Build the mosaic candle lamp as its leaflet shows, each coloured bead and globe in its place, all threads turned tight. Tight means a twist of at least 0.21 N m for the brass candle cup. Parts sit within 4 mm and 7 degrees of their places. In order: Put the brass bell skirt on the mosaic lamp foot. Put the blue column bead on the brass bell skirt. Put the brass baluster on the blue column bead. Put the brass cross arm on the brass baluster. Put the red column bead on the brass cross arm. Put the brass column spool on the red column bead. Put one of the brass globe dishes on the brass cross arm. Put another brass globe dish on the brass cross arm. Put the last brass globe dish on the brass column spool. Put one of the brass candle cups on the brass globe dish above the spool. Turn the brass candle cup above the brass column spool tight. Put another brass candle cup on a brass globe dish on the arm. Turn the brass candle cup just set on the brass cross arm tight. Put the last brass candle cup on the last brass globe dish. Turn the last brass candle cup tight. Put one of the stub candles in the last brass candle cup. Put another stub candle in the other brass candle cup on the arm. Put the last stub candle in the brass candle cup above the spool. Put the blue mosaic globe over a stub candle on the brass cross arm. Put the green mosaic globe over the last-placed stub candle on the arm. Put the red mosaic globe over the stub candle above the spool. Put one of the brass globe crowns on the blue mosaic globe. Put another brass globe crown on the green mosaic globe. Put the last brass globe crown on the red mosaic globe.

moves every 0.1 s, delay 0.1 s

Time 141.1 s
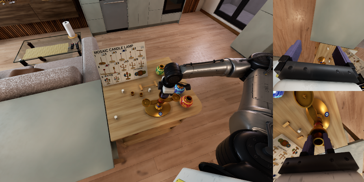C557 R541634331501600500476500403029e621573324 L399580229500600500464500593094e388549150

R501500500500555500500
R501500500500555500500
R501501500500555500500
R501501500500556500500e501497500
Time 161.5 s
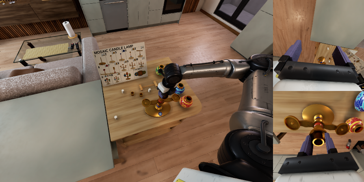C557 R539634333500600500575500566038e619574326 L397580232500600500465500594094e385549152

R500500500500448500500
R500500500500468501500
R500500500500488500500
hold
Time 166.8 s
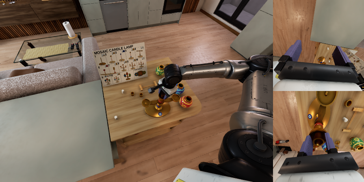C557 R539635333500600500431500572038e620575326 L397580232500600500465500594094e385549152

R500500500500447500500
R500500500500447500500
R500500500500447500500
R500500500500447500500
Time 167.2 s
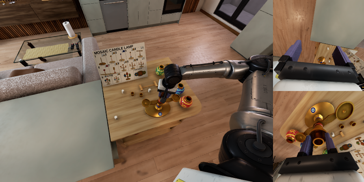C557 R539635333500600500400500501038e620575326 L397580232500600500465500594094e385549152

R500500500500447500500
R500500500500447500500e500496501 Le501500500
R500500500500447500500
R500499501500446500500
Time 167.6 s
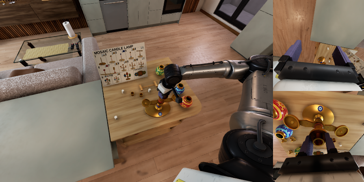C557 R539635333500600500427500432038e619574326 L397580232500600500465500594094e386549152

R501500500500446500500
R500500500500447500500
R500500499500447500500
R500500500500447500500
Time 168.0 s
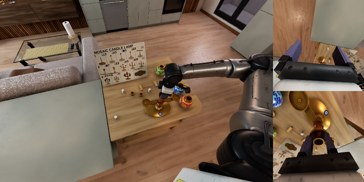C557 R539634333500600500499500400038e619574326 L397580232500600500465500594094e386548152

R500500500500447500500
R500500500500447500500
R500500500500447500500
R500500500500447500500
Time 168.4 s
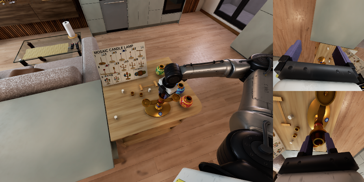C557 R539634333500600500562500422038e619574326 L397580232500600500465500594094e386548152

R500500500500447500500
R500500500500447500500
R500500500500447501500
R500500500500447501500
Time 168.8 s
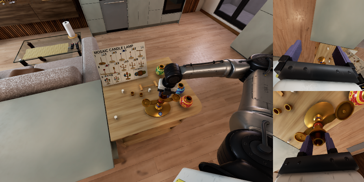C557 R539634333500600500600500499038e619574326 L397580232500600500465500594094e386548152

R500500500500447500500
R500500500500447500500e499496502
R500500500500447500500
R500500500501459500500
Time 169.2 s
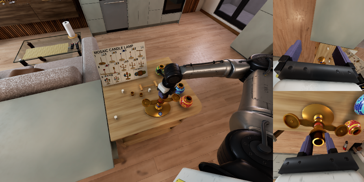C557 R539634333500600500571500570038e619573326 L397579232500600500465500594094e386548152

R500501499500480500500
R500500500
hold
hold
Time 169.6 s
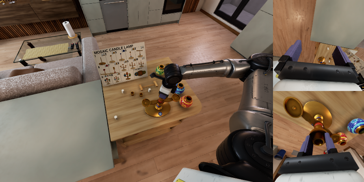C557 R539635333500600500549500587038e619573326 L397580232500600500465500594094e386548152

R500500500500500500462
hold
hold
hold
hold
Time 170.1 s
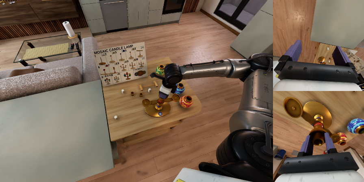C557 R539635333500600500549500587030e619573326 L397580232500600500465500594094e386548152

hold
hold
hold
R500500500500512500500
R500500500500534500500
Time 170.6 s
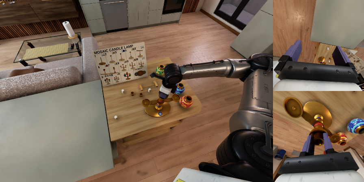C557 R539635333500600500555500584029e619573326 L397580232500600500465500594094e386548152

R500500500500550500500
R500500500500554500500
R500500500500555500500
R500500500500555500500
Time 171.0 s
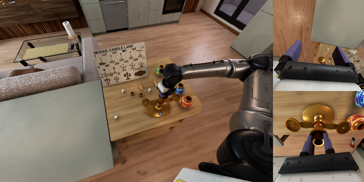C557 R539635333500600500598500522029e619574326 L397580232500600500465500594094e386548152

R500500500500555500500
R500500500500555500500
R500500500500555500500
R500500500500555500500
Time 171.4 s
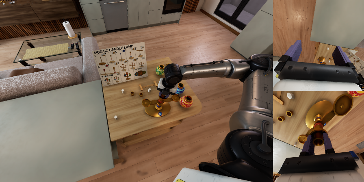C557 R539635333500600500583500444029e619574326 L397580232500600500465500594094e386548152

R501500500500555500500
R501500500500556500500
R500500500500556500500
R500500500499556500500
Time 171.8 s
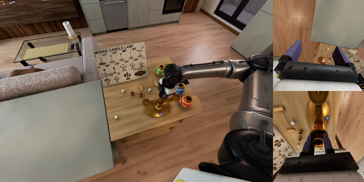C557 R539635333500600500516500401029e620574326 L397580232500600500465500594094e386548152

R500500500499556500500e500498501
R500500500500556500500
R500500500500556500500
R500500500500556500500
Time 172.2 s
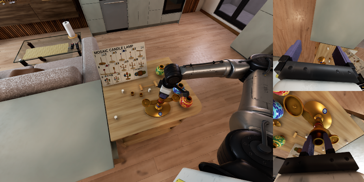C557 R539635333500600500448500415031e619574326 L397580232500600500465500594094e386548152

R500500500500556500500
R500500500500556500500
R500500500500556500500
R500500500500556500500
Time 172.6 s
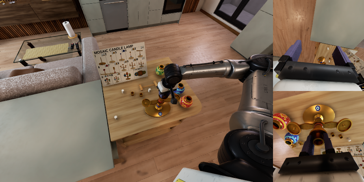C557 R539635333500600500400500490030e619575326 L397580232500600500465500594094e386548152

R500500500500556500500
R500500500500556500500
R500500500500544500500
R501500501500522500500
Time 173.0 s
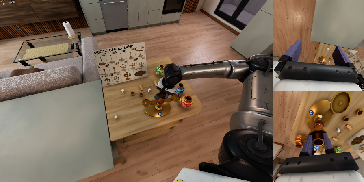C557 R539635333500600500421500561030e619575326 L397580232500600500465500594094e386548152

hold
hold
R500500500500501500517
hold
hold
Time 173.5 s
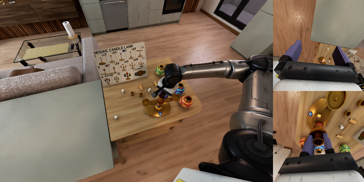C557 R539635333500600500424500564029e620575326 L397580232500600500465500594094e386548152

hold
hold
hold
R500499500
R500492500
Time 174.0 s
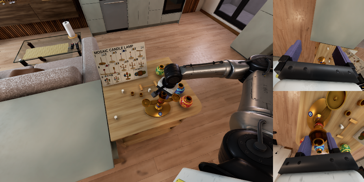C557 R539635333500600500424500565046e620575326 L397580232500600500465500594094e386548152

R499483501e501493501
R492477508500498500500
R483478516500495500500
R474494524500491500500
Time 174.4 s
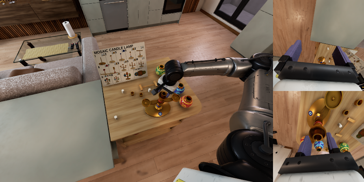C557 R537627336500600500423500563046e617573328 L397580232500600500465500594094e386548152

R469513528500489500500
R470531527500489500500
R474542523500489500500
R478547520501488500500e471516512
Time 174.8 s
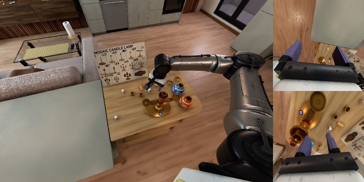C557 R525634347500600499414500551046e604580335 L397580232500600500465500594094e386548152

R478547520501488500500e472518510
R478546521501488500500e469520509
R478547520500489500500
R479545519500489501500
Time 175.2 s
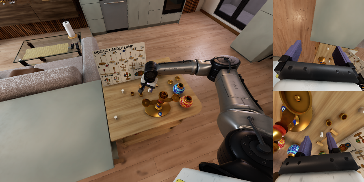C557 R515654355501600500406501535046e590588339 L397580232500600500465500594094e386548152

R481541518501490501500
R486531513501493500500
R492520508501495500500
R497510504
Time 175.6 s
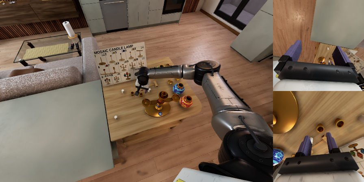C557 R508669362500600499403500523046e581595340 L397580232500600500465500594094e386548152

hold
hold
hold
hold
R500508500
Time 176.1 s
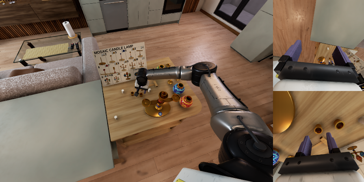C557 R507671362500600500402500522046e580596340 L397580232500600500465500594094e386548152

R499517499
R499525498
R500528499
R500524500
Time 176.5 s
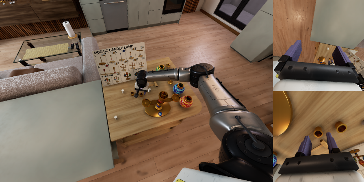C557 R507679362500600500402500522046e578600339 L397580231500600500465500594094e386548152

R501516500
R500508500
hold
hold
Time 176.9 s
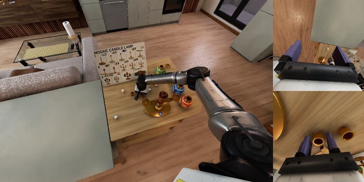C557 R507685362500600500402500522046e577602338 L397580232500600500465500594094e386548152

R500500500500500500460
R500500500500500500460
R500500500500500500460
hold
R500500500500500500462
